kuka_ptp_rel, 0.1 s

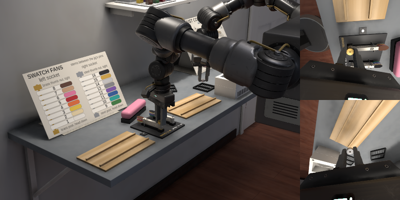R joints 112 30 -131 95 -63 5 -157, 582 -329 110, 13 -16 -98, 77 63 0, 20. L joints 103 0 -127 84 -54 17 66, 548 50 53, 0 0 -100, 94 -34 0, 21. Torso joints 684. Base. Camera -304 1290 743, 55 -75 -37, -81 -59 0

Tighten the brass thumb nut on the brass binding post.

R: PTP_REL {A1 -0.07, A2 0.02, A3 -0.01, A4 0.04, A5 0.05, A6 -0.10, A7 0.03}
R: GRIP(0.3)
L: PTP_REL {A1 -0.08, A2 0.08, A3 0.06, A4 0.20, A5 0.03, A6 -0.35, A7 -11.21}
L: GRIP(0.1)
SET_torso({t1 0.8})
